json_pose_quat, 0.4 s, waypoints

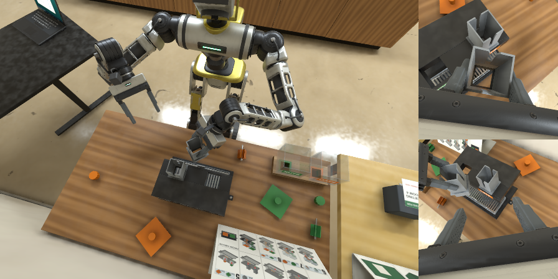R 461 -144 378, 50 50 -71, 71 -70 0, 78. L 498 40 275, 42 -46 -78, -74 -68 0, 56. Base. Camera 719 152 933, -37 -10 -92, -26 97 -1
{"right": {"position": [0.461, -0.144, 0.378], "rotation": [0.147, -0.853, -0.355, -0.354], "gripper": 0.078}, "left": {"position": [0.498, 0.040, 0.275], "rotation": [0.135, 0.864, -0.379, 0.303], "gripper": 0.056}, "base": [0.000, 0.000, 0.000]}

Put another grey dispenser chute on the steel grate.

{"right": {"position": [0.461, -0.144, 0.379]}, "left": {"position": [0.542, 0.086, 0.281], "rotation": [0.067, 0.925, -0.183, 0.328], "gripper": 0.044}}
